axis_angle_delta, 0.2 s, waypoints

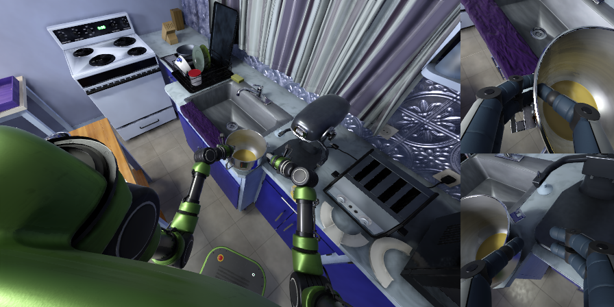R 623 0 1104, 76 17 -62, 14 -99 -10, 33, tips 0 -26 146, 12 24 147, -12 24 147. L 608 270 1052, 71 23 -67, 37 -93 7, 0, tips 0 6 144, 12 -8 146, -12 -7 146. Base. Head 23 55. Camera 100 29 1786, 53 23 -82, 39 -92 0

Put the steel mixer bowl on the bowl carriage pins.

right position: 3.2 5.1 0.3; rotation: 0.18 -0.10 0.98 12.2; gripper: 3.4; thumb: 0.0 -0.1 0.0; index: 0.0 0.1 0.0; middle: 0.0 0.1 0.0
left position: 1.0 0.4 0.1; rotation: -0.05 -0.10 -0.99 6.0; thumb: 0.0 -3.0 -2.1; index: 0.0 2.8 -1.7; middle: 0.0 2.8 -1.6
base: 0.0 0.0 0.0
